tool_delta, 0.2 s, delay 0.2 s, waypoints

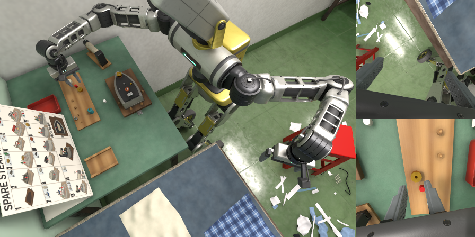R -506 782 569, 0 100 0, -79 0 -61, 30. L 347 716 162, 0 100 0, -95 0 30, 110. Base. Camera 863, -1 90 43, 100 1 0

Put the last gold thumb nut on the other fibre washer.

R499501508500499499507 L500500500500500501500
